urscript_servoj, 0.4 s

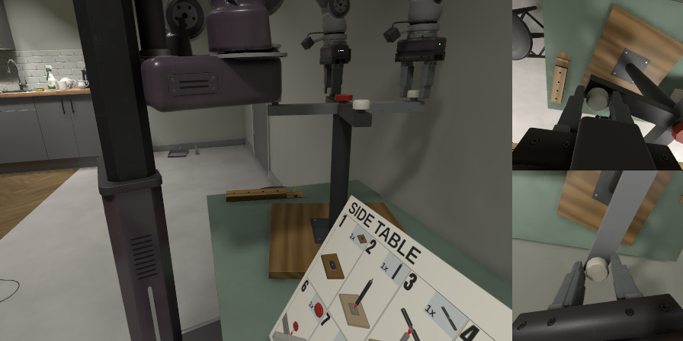R joints -4 34 24 76 0 46 0, 519 -159 400, -1 0 -100, -8 100 0, 40. L joints -17 24 29 89 0 38 1, 454 71 400, 0 0 -100, -27 -96 0, 40. Torso joints 796. Base. Camera -174 -700 478, 41 86 -32, 90 -44 -4
servoj([-0.0665, 0.5876, 0.4180, 1.3341, -0.0029, 0.8092, -0.0069]) # right
rq_move(147) # right
servoj([-0.2919, 0.4167, 0.5019, 1.5468, -0.0024, 0.6707, 0.0173]) # left
rq_move(147) # left
set_torso([0.796])
set_base([0.000, 0.000, 0.0000])

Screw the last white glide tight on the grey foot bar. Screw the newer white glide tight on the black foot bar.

servoj([-0.0652, 0.5865, 0.4190, 1.3347, -0.0021, 0.8089, -0.9786]) # right
servoj([-0.2903, 0.4126, 0.5033, 1.5505, 0.0076, 0.6648, 0.9782]) # left
set_base([0.000, 0.000, -0.0002])
